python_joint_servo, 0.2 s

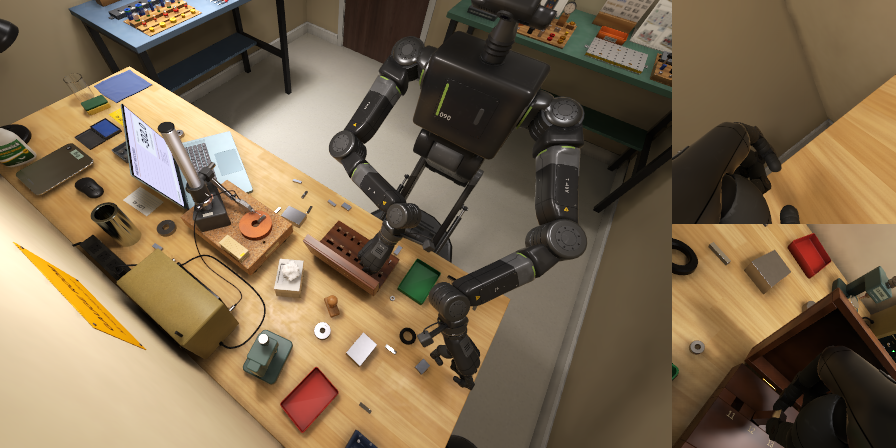R joints 57 6 -71 82 23 -92 60, 505 15 825, -12 -17 -98, 99 1 -13, 0, tips 16 36 124, 16 56 126, 6 44 67, -10 42 59, -21 40 53. L joints 70 29 -78 60 31 -86 117, 644 331 845, 22 1 -98, -22 -97 -6, 21, tips 16 -22 106, 17 -72 108, 6 -44 74, -10 -40 66, -22 -39 60. Torso joints 304. Base. Camera 926 139 1712, -45 -29 -84, -59 80 4
right.servo_j([1.003, 0.113, -1.236, 1.438, 0.405, -1.613, 1.048])
right.gripper.move(0.000)
right.move_thumb(0.016, 0.036, 0.124)
right.move_index(0.016, 0.056, 0.126)
right.move_middle(0.006, 0.044, 0.067)
right.move_ring(-0.010, 0.042, 0.059)
right.move_little(-0.021, 0.040, 0.053)
left.servo_j([1.226, 0.505, -1.365, 1.050, 0.542, -1.499, 2.036])
left.gripper.move(0.021)
left.move_thumb(0.016, -0.022, 0.106)
left.move_index(0.017, -0.072, 0.108)
left.move_middle(0.006, -0.044, 0.074)
left.move_ring(-0.010, -0.040, 0.066)
left.move_little(-0.022, -0.039, 0.060)
torso.move(0.304)
base.move(0.000, 0.000, 0.000)

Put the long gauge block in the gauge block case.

right.servo_j([1.001, 0.116, -1.236, 1.433, 0.403, -1.605, 1.045])
right.move_thumb(0.016, 0.041, 0.123)
right.move_index(0.017, 0.050, 0.124)
right.move_middle(0.006, 0.044, 0.066)
right.move_little(-0.021, 0.041, 0.053)
left.gripper.move(0.022)
left.move_thumb(0.017, -0.021, 0.106)
left.move_index(0.017, -0.072, 0.107)
left.move_middle(0.006, -0.043, 0.074)
left.move_little(-0.021, -0.039, 0.060)
